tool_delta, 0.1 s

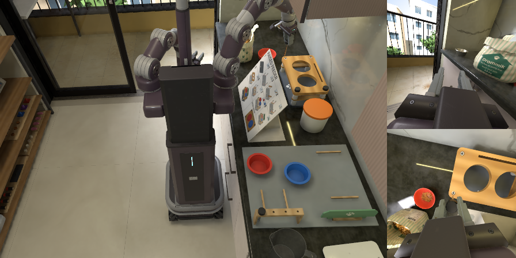R 499 1025 1490, 22 97 10, 40 0 -92, 28. L -8 1207 1637, 45 0 89, 89 1 -45, 36. Base. Camera 1260, -3 77 64, 100 4 0

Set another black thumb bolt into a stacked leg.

R508505502499502502490 L500500500500500500500
